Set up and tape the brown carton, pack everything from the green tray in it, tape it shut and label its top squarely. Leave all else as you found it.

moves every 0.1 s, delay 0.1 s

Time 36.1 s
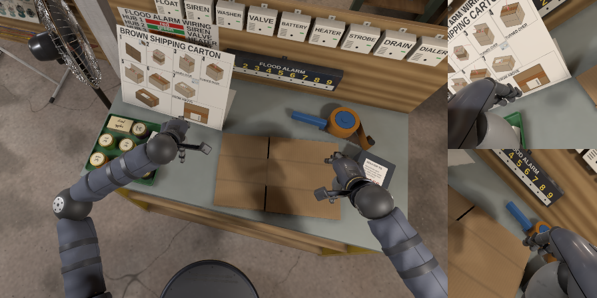C568 R574695311500600500506500600096t515488623i521606624m504606625r487607622l472604602e604648212 L466702344500600500494500400096t515512623i521394624m504394625r487393622l472396602e395687292

hold
R500498500 L500498500
R500495500e500495500 L500495500e500495500
R500490500e500489500 L500490500e500489500
R500485499e500484500 L500485499e500485500
R500480499e500481500 L500480499e500481500
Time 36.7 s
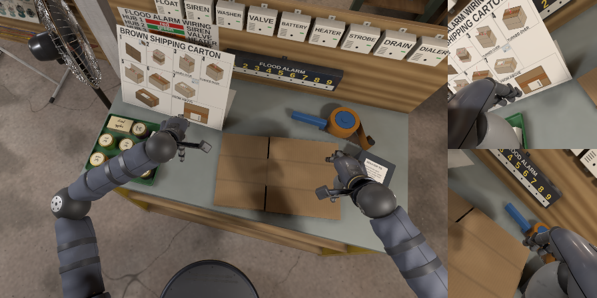C568 R574692311500600500506500600096t515488623i521606624m504606625r487607622l472604602e604645212 L466699344500600500494500400096t515512623i521394624m504394625r487393622l472396602e395685292

R500476500e500479500 L500476500e501478500
R500474500e499478500 L500474500e501476500
R500477500e499479500 L500477500e500478500
R499479500e500480500 L500480500e500481500
R499480500e500480500 L500481500e500481500
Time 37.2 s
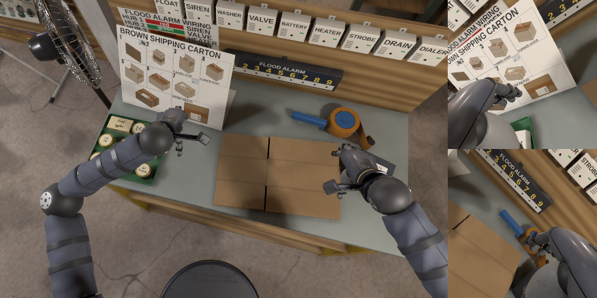C568 R574679311500600500506500600096t515488623i521606624m504606625r487607622l472604602e604634212 L466686344500600500494500400096t515512623i521394624m504394625r487393622l472396602e396673292

R500481500e500480500 L500481500e499481500
R500480500e500480500 L499480500e499480500
R500479500e500480500 L499479500e500480500
R500480500e500480500 L500480500e500480500
R500481500e500480500 L500481500e500481500
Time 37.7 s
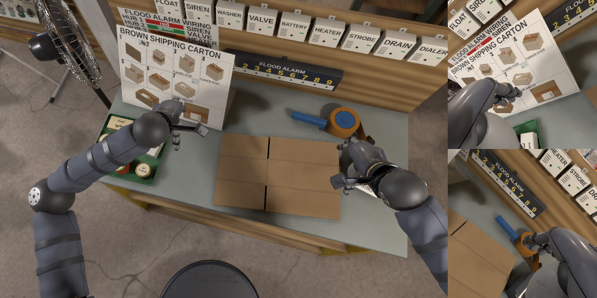C568 R574668311500600500506500600096t515488623i521606624m504606625r487607622l472604602e604623212 L465675344500600500494500400096t515512623i521394624m504394625r487393622l472396602e396662292

R500480500e500480500 L500480500e500480500
R499481499e500480500 L500480499e500480500
R499480499e500480500 L500480499e500480500
R500479500e500480500 L500480500e500480500
R500479500e500480500 L500480500e500480500
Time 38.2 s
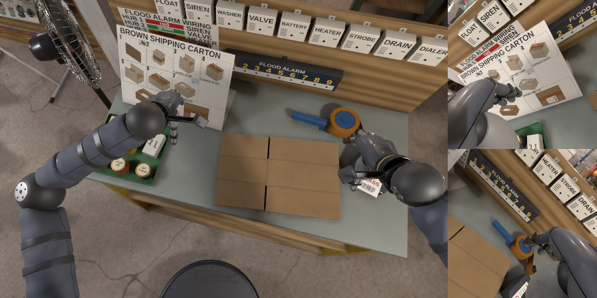C568 R574657311500600500506500600096t515488623i521606624m504606625r487607622l472604602e604612212 L466664344500600500494500400096t515512623i521394624m504394625r487393622l472396602e396651292

R500481500e500480500 L500480500e500480500
R500481500e500480500 L500480500e500480500
R500480500e500480500 L500481500e500480500
R500480500e500481500 L500481500e500481500
R500481500e500481500 L499481500e500481500
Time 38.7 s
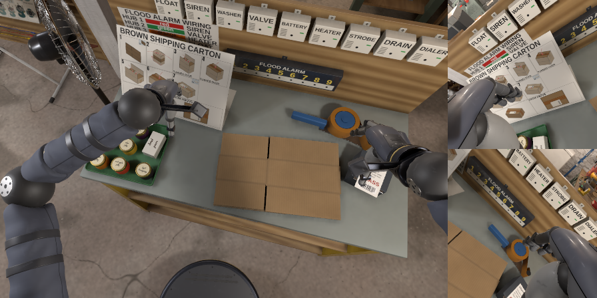C568 R574646311500600500506500600096t515488623i521606624m504606625r487607622l472604602e604601212 L466653344500600500494500400096t515512623i521394624m504394625r487393622l472396602e396640292

R500483500e501481500 L500482500e499482500
R500486500e502481500 L500485499e498483500
R500490499e501487500 L500490499e499488500
Le500494500
R500499500
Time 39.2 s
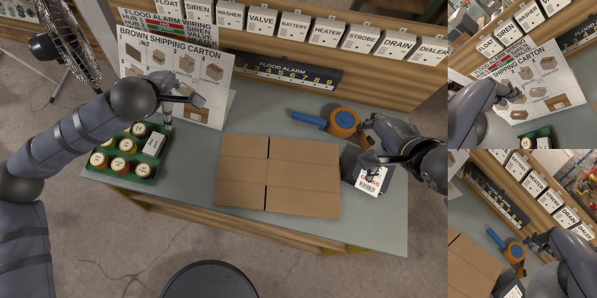C568 R574639311500600500506500600096t515488623i521606624m504606625r487607622l472604602e604591212 L466646344500600500494500400096t515512623i521394624m504394625r487393622l472396602e395631292

hold
hold
hold
hold
L500499500 B500500492
B500500477
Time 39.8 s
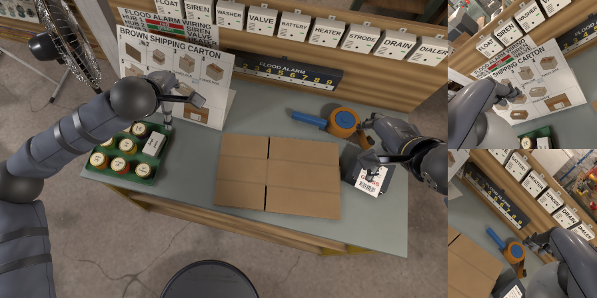C568 R574639311500600500506500600096t515488623i521606624m504606625r487607622l472604602e604591212 L466646344500600500494500400096t515512623i521394624m504394625r487393622l472396602e395631292

B500500459
R503500498 L504499499 B500500446
B500500438
B500500438
R500499499 B500500445
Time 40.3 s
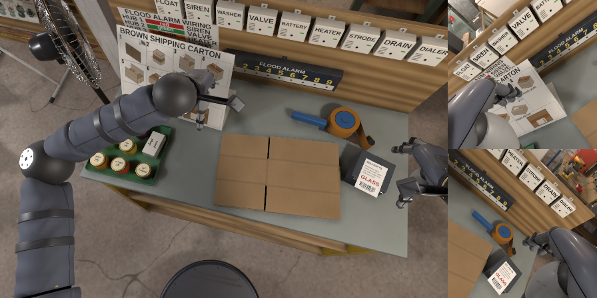C568 R591639294500600500522500598096t515488623i521606624m504606625r487607622l472604602e606592192 L490646344500600500479500402096t515512623i521394624m504394625r487393622l472396602e412631304

B500500458
B500500474
R497499502 L497500501
R498500503 L497500501
R498500502
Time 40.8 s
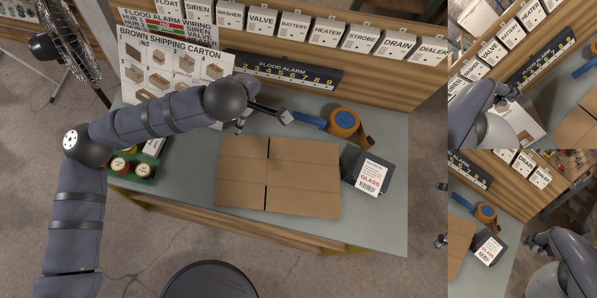C568 R604638277500600500535500594096t515488623i521606624m504606625r487607622l472604602e604592174 L511646341500600500465500406096t515512623i521394624m504394625r487393622l472396602e428631311

hold
L500500500
hold
hold
hold
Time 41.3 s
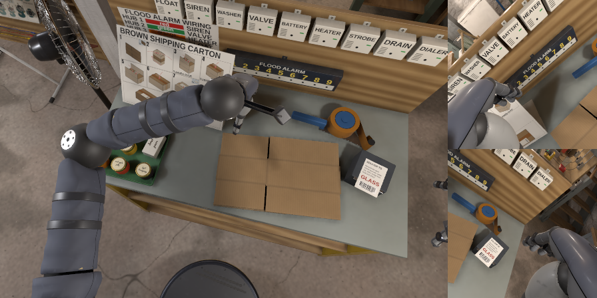C568 R604639278500600500534500594096t515488623i521606624m504606625r487607622l472604602e604591175 L509646341500600500466500406096t515512623i521394624m504394625r487393622l472396602e427631311

hold
Lt511493502i500495498m500498500
Lt543468499i502485493m500490498r499495498l499499499
Lt559437483i504470481m500476494r498486495l496494496
Lt545415463i505471479m500462483r496472485l492487489
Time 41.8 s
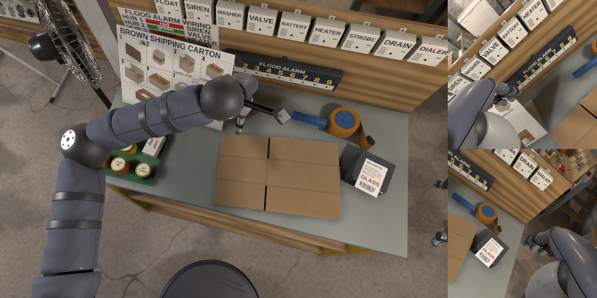C568 R603638278500600500534500594096t515488623i521606624m504606625r487607622l472604602e604591175 L509646341500600500466500406096t531504625i521389622m504391625r487392621l472396602e427631311

Lt501414453i504476479m500465480r496470480l490485487
Lt483444467i502489489m500483488l492487488
Lt481473484m501492491r499490490
Lt490491494i500499499r499495495
Lt494496498i500499498m500496496l499498497
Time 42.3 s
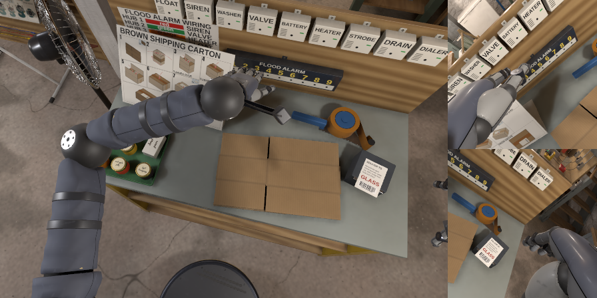C568 R604639278500600500534500594096t515488623i521606624m504606625r487607622l472604602e604591175 L509646341500600500466500406031t562400577i526357598m504350606r483358600l461380589e427631311

Rt511507502i500505498m500502500 Ll499498497
Rt543533499i502515493m500510498r499506498l499501499 Li500500499
Rt559563483i504530481m500524494r498514495l496506496 Li500500499
Rt545585463i505529479m500538483r497528485l492513489 Lt501500500i500500499
Rt501586453i504524479m500534480r496529480l491515487 Li500500499
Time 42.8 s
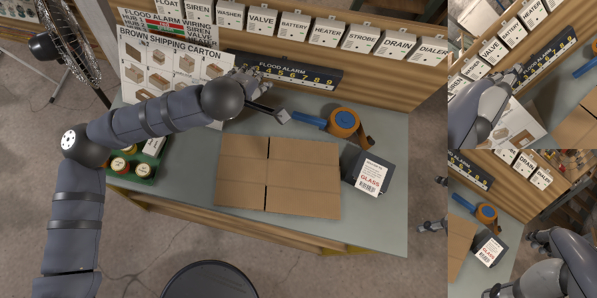C568 R604639278500600500534500594088t556517622i523621617m504618624r487613620l471604602e604591175 L509646341500600500466500406028t556396575i526360601m504346602r482355597l461380589e427631311

Rt483556467i502511488m501517488r497521484l492513487 Li501496495
Rm501509492r498511490l495507492
Rt489508497i500500499m500504496r499505495l497505494 Lt499499500
Rt494504498
R500501499i500500499m500502497
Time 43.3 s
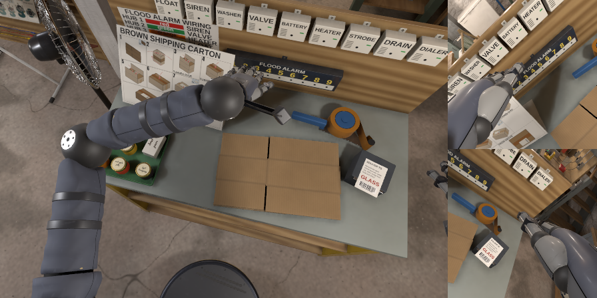C568 R604639278500600500534500594030t560601576i526640601m505653603r482644599l461618591e604591175 L509646341500600500466500406029t557397574i527359601m504346602r482355597l461380588e427631311

R503503498500502501500i501504495m500503497l499503496 Lt496499500
R507506496501505503500 Lt495498500
R510509493501507505500 Lt495498500
R512514491501509507500t501500500m500501498e509519491 Lt501500500
R515519489501511509500i500503496e511525490
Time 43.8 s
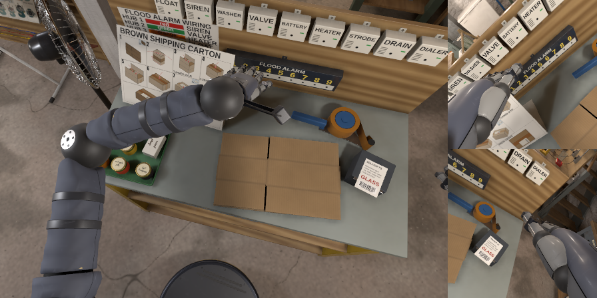C568 R606641276496600501540501591028t556604574i527640601m504654602r482645597l461619590e606594173 L509646341500600500466500406027t553395574i527359600m504346602r482355597l460380588e427631311

R515524489502513511500m500499500e511530488 Lt501501500
R514529489501515513500e511534489 Lt501501500
R511534490501516514500t499500500e511539490
R507539491501517515500e510543493 Lt501500500
R502544494500517516500e509547496
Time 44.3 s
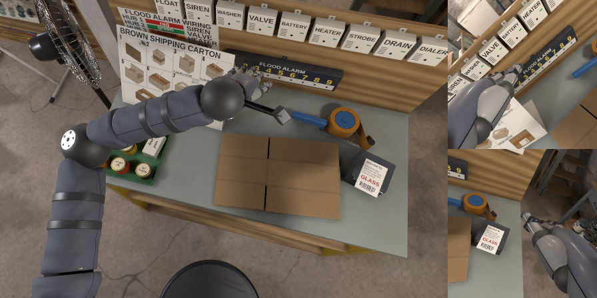C568 R613655271475596508562510578028t556604574i526640601m504653602r482645597l461620589e612612167 L509646341500600500466500406028t555396574i527359600m504346602r482355597l460379588e427631311

R496547498499517518500e507549498
R488549503499516518500
R479549508499515518500e502556508 Lt501500500e499500500
R470548512498514519500e500571514
R460544519498512518500e496565523
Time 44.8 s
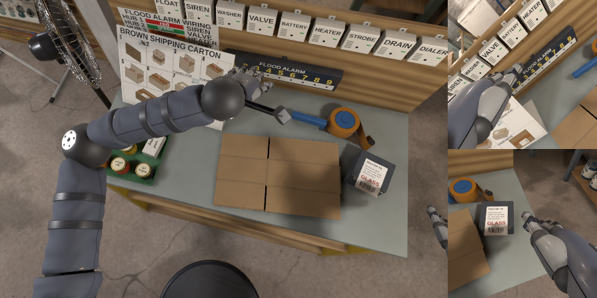C568 R608681271448583519576534556028t556604574i526640601m504653602r482645597l461620589e615638167 L509646341500600500466500406028t556396574i527359600m504346602r482355597l460379588e427631311

R454542521497511517500e492556525 Lt499500500
R446536525497509516500e490551530
R441529528497508515500e487547534 Lt498499500
R437522528497506514500e484543537
R435515526498505512500e481538539
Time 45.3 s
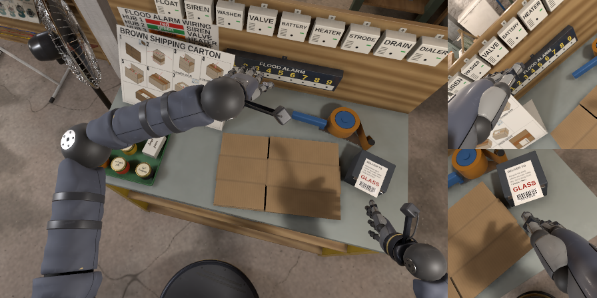C568 R580701284428564528569561539028t556604574i526640601m504653602r482645597l461620589e611669182 L509646341500600500466500406029t557397574i527359600m504346602r482355597l460379588e427631311

R434509524498504511500l500503497e479533539 Lt499500500
R435504522498503509500e478527540
R438499519499502508500e477522538
R441496516499501507500l499502497e477518535 Lt501500500
R446494512499501505500l499502497e479513533
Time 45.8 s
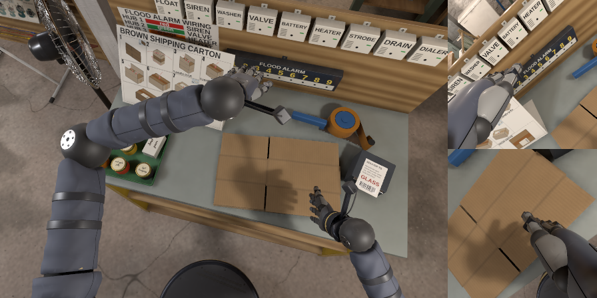C568 R545705297419550531558575532028t556604574i526641601m504653602r482645597l461622586e599687203 L509646341500600500466500406028t555396574i527359600m504346602r482355597l460379588e427630311

R453492510500500504500e481509529
R460491507500500504500l500502498e483507524
R467492505500500503500e485505520 Lt501500500
R475494503e488504515
R483495501501500501500l500501498e492502510
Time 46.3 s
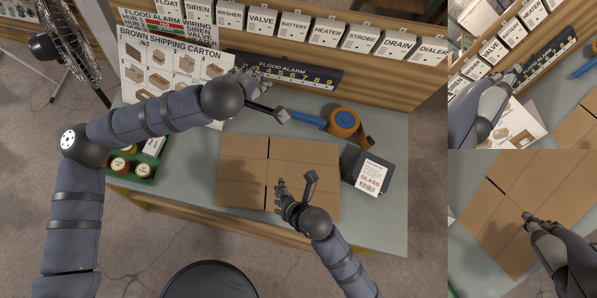C568 R520701302415544531552580531028t556604574i526641601m504653602r482645597l460623585e589692218 L509646341500600500466500406028t556396574i527359600m504346602r482355597l460379588e427630311

R490497500 Lt499500500
Rl500499500
Rl500499501
hold
Lt498499500l500498497
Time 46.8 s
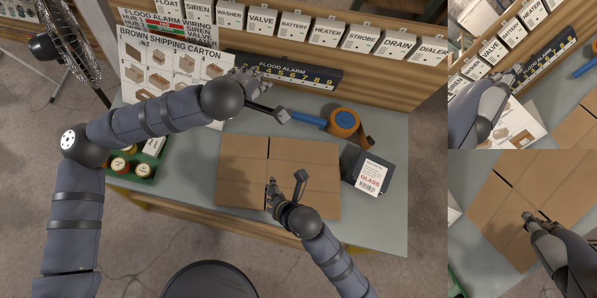C568 R515699303415543531552580531028t556604574i526641601m504653602r482645597l460623584e586692221 L509646341500600500466500406029t557397574i527359600m504346602r482355597l460379588e427631311

R500501500 L502503502501500498500t500500501
R499504500501501500500 L510517510503500490500t501500500
R498507500502502501500 L518531517505498481500t501500500
R498508501502502501500 L522539520505495475500
R498508501502502500500 L524542518503492473500t499500500i500500499
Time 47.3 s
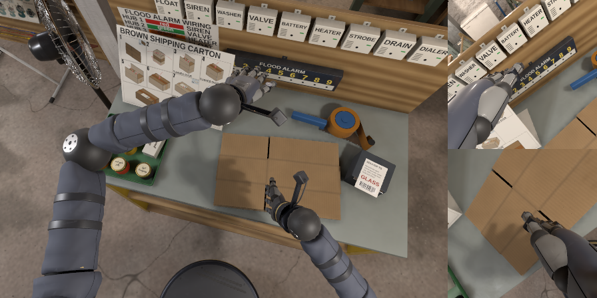C568 R515701303415542533552580532028t556604574i526641601m504653602r482645597l460623585e586693220 L514653345514599504467509406029t557396574i527359600m504346602r482355597l461379588e424638311

R498508501502503500500 L526544514498487471500
R498507501503503501500 L527544511492482471500i500500499
R499505501503503500500 L527543507486479472500i500496495
R499503502503503500500 L527541504481477474500e523540486
R499502503 L526540503477476477500e528532486
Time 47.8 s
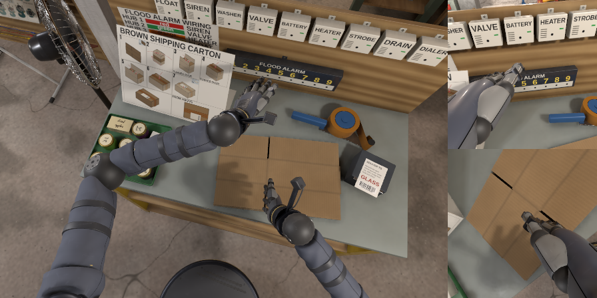C568 R514705304417540539553578533028t556604574i526641600m504653602r482645597l460623585e584696217 L530675353560580507501509400027t556396574i526361603m504346602r482355597l461379588e426664306

R500502502500501500500 L525538502475476480500e531528485
R502502500499500500500 L524537501473478482500e533524485
R502503499497498500500 L524536501472479483500e532519485
R503505498496497500500 L523535500472480485500e532513486
R502506497496496499500 L521534500472482488500
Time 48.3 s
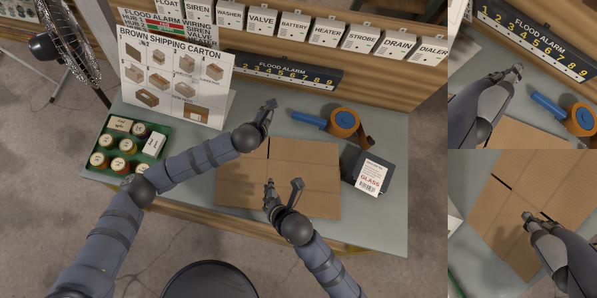C568 R514706305417540539553579532028t556604574i526641600m504653602r482645597l460623585e584697217 L545695354583555506535455418028t556396574i526360601m504346602r482355597l461379588e443678298

R502507497497495499500 L519531500473483490500
R502506497497496500500 L516527499477485491500
R501503498498498500500 L509515498487492495500
R500501499 L503504499496497499500
hold
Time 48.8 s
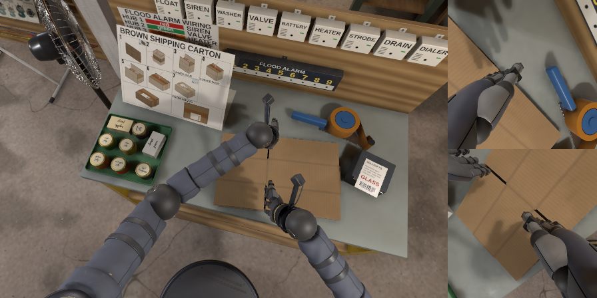C568 R515709303415542531551580531028t556604574i526641600m504653602r482645597l460623585e585695217 L554710354590542508542420457028t556396574i526360601m504346602r482355597l461379588e457681292

L499499500
hold
hold
R501507500 L500507500
R501519499 L500519500
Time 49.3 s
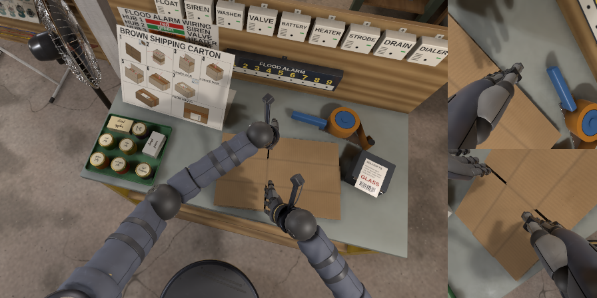C568 R515709303415543531551580531028t556604574i526641600m504653602r482645597l460623585e585695217 L554710354590543509542420457028t556396574i526360601m504346602r482355597l461379587e457681292

R500523499 L500523499
R500518500 L500518499
R500512500 L500513500
R500508499 L500508500
R497505499 L497506500
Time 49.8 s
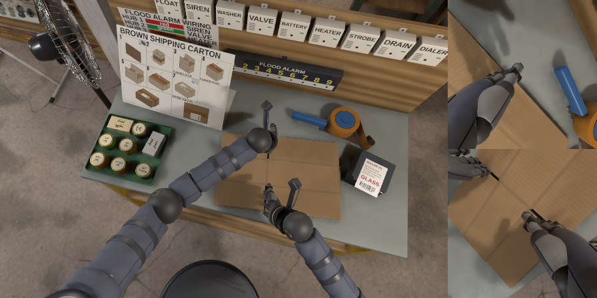C568 R515719303415542531551580531028t556604574i526641600m504653602r482645597l460623585e584698213 L555718354590543509542420457028t556396574i526359601m504346602r482355597l461378587e458683290

R494503500 L493506500r499500500
R490502499m500499502 L489505499
R487502499m499499502e496502504 L486505499m499499498
R484502498r498498502 L484505498r497498497
R484502497m498499501r497498502 L484504498m498498497r496498497e483506501
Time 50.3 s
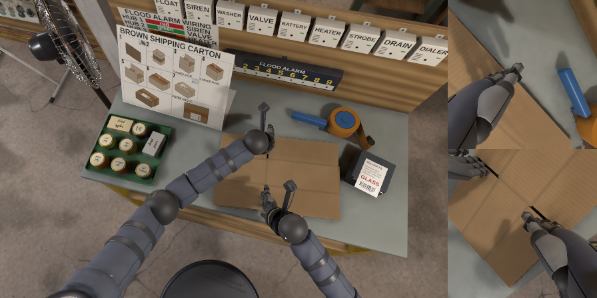C568 R512720302416544531553579531029t556604574i526641600m506654601r484646596l460623585e583699214 L551719353590543509542421456027t556396574i526359601m506348604r485357600l461378587e455685290

R484501497 L484504498m498498498l499497496
R485501498m498500500r497499501 L484504498m498498498r495497496
R485501497r497499501 L484504498m498498498r496495494l499498498
R485501497m498500501 L484504498m498497497r495495494l500499498
R486501498 L485505498m498497496r496494494l500498498
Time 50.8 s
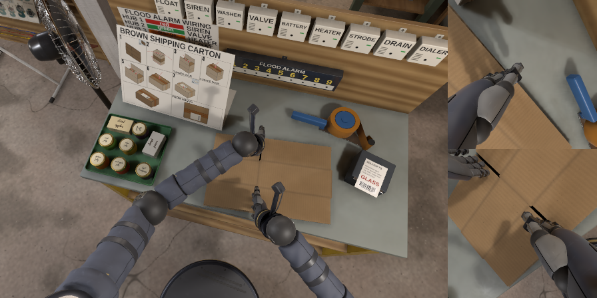C568 R504720300415543531552579532028t556604574i526641600m505653602r483645598l460623585e579701216 L544719351590543509542421456027t556396574i526359601m505348604r483358600l460377585e446688290

R489501498m498500500 L487505499m498497496r496495494l500501500
R492501499m498501499 L490505500r496495494l500501501
Rm498500499 Lr496495493
R498498500 L497501500m499499499
R499492500m498502497 L498495500r496495493
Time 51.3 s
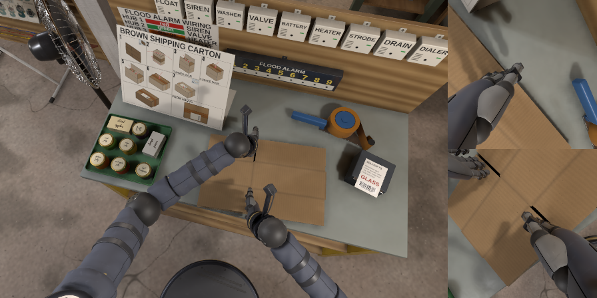C568 R500720300415543531552579532028t556604574i526641600m504653603r483644598l460623585e576702217 L539719351590543509542421456028t556396574i526359601m504347602r483356599l460377585e442690289

R502484501i500500499m498500499r498500500 L497486500m499499499
R507477502499500502500m501500500r500501500 L494478498499501499500m501500501r500499498
R519479505498500503500i500500499r502501499 L486480494499502499500m501501501r503501501
R532486509498500505500i501504495e521487497 L477487490499504500500r503501501
R545491512498501507500 L468494486499505500500r502500500e464505498
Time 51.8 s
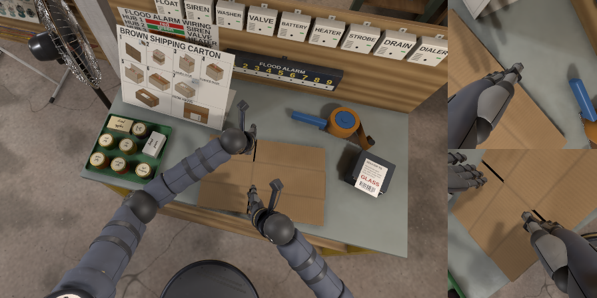C568 R504711301414542531550581530027t556604574i526639603m503654601r481645598l460623585e578700219 L536711350590543508541420457029t556396574i526359600m504346601r480355598l460377585e439689290

R555493513498501508500 L461497482500506499500r501500500e456506494
R561494512499501508500 L457498479501506499500
R564495511500501508500i500503496 L456499476502504498500r500500499
R565496509501501508500 L456501474502501498500r500500499
R566497507502500508500 L456501473501499499500r500500499
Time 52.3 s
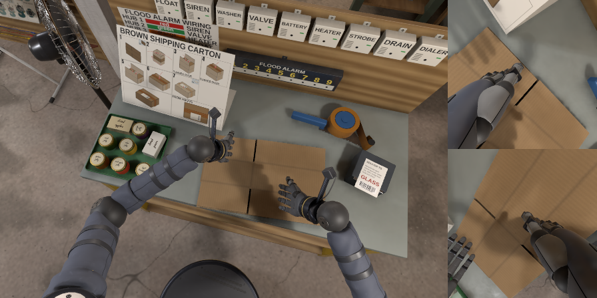C568 R533707307410530531538589527028t556604574i527640601m504653602r482645597l460623585e592692211 L515709339591541500537420453028t556396574i526359600m504347602r483358602l460377585e415693285

R565499505503500508500 L457501474500497499500r499496495
R563500502504500507500 L459502474499496499500e454496476
R560502499504500507500 L461502475498495499500
R556503498504499506500 L463501476498495499500r500496495
R540502498503499504500 L474501483499497499500
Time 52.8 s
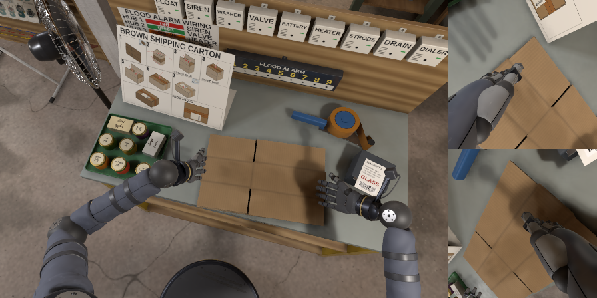C568 R568706309406514532525592532028t556604574i526640601m504653602r482645597l460623585e599686205 L491710325591540506539419455028t556396574i526359600m504347602r482359602l460377585e390693272

R517500499502500502500 L489501493
hold
R499501501 L500500501
hold
R501500497500501500500 L502500502500501500500
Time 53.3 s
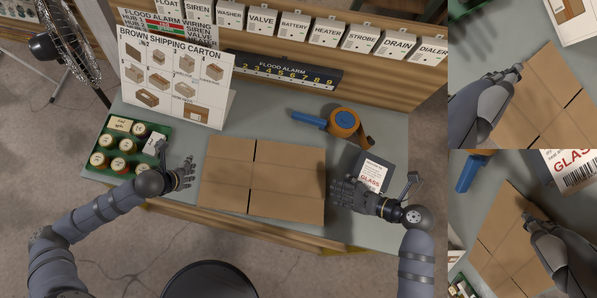C568 R579706309406509532521591535028t556604574i526640601m504653602r482645597l460623585e599685206 L485710321592539508539418457028t556396574i526359600m504347602r483359602l460377585e383691267

R504500494500503500500 L506500505500503500500
R505509494500503500500 L506509504
R502523497 L503522502500501500500
R500526500 L501526500
R499521500 L499521500
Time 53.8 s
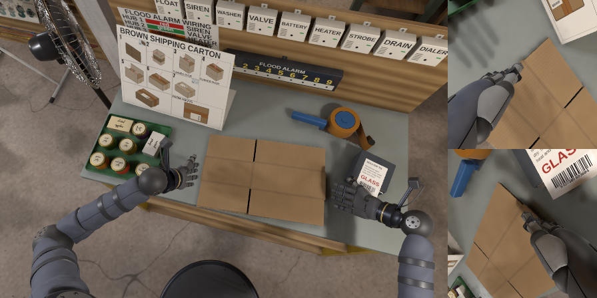C568 R580711307407509535522591535028t556604574i526641601m504653602r482645597l460623585e599687203 L487715322592539506538418456028t556396574i526359600m504347602r483359602l460377585e385692267

R499513500 L500513500
R498507500 L501507499
R497503500 L503503499
R496501501 L505501499m500501501
R493500501500500501500 L508500498499501498500
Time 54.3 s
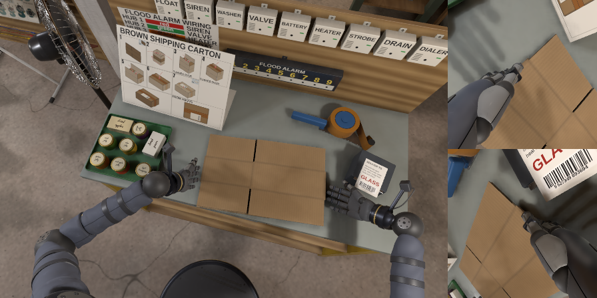C568 R579717307407509535522591535028t556604574i526641601m504653602r482645597l460623585e597689203 L487721322592540506538419456029t556396574i526359600m505346601r483358602l460377585e386694265

R491499499500498504500 L511499497498502495500m499501502
R489498497501496506500 L513497494498504493500m499502502r499497496
R485499496501495508500 L516496492498505490500m498501502r499499498
R485499497500496509500m498497504 L516497493498504490500
R487499499500497508500m496493510r496496506 L513499494498503492500m497504506r498505505
